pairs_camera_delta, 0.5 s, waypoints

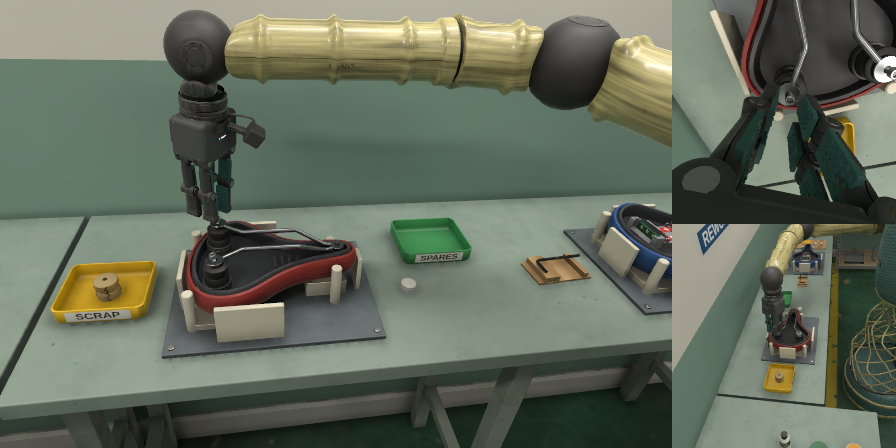R -196 -32 701, -11 82 57, -39 49 -78, 21. Camera 511, 5 -83 -56

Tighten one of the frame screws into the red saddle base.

position x=+0 y=+7 z=+6 rotation rx=-0.2 ry=+3.7 rz=+2.5 grip=-21
